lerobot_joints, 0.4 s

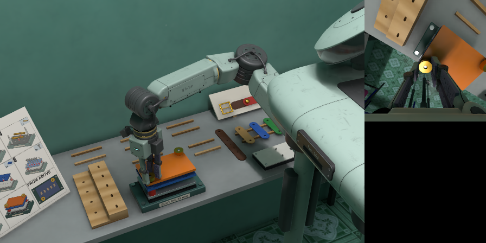R joints -5 109 -84 107 -70 90 74, 447 411 902, 0 0 -100, 64 -77 0, 27. Torso joints 593. Base. Camera -557 571 1774, 80 -21 -57, -29 -96 -5
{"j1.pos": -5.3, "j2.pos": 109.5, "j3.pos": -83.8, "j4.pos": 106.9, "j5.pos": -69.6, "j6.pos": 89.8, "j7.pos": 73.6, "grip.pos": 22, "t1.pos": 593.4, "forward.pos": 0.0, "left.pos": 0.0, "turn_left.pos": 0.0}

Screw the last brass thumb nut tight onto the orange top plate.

{"j1.pos": -5.1, "j2.pos": 109.0, "j3.pos": -83.7, "j4.pos": 106.8, "j5.pos": -70.0, "j6.pos": 89.7, "j7.pos": 121.5, "grip.pos": 14, "t1.pos": 594.1, "forward.pos": 0.0, "left.pos": -0.1, "turn_left.pos": 0.0}
